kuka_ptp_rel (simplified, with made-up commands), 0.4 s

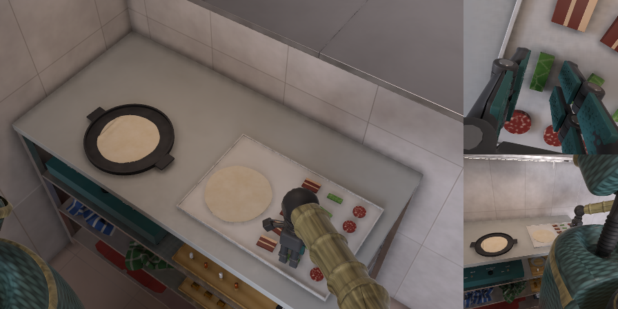R joints 126 59 42 117 -80 -68 -46, 640 -338 42, -1 0 -100, 100 9 -1, 34. Torso joints 554. Camera -16 -600 1340, 51 35 -78, 55 -83 -1

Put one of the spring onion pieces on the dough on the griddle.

PTP_REL {A1 -1.22, A2 -0.61, A3 -0.65, A4 -0.21, A5 -0.86, A6 1.55, A7 -0.09}
GRIP(21.7)
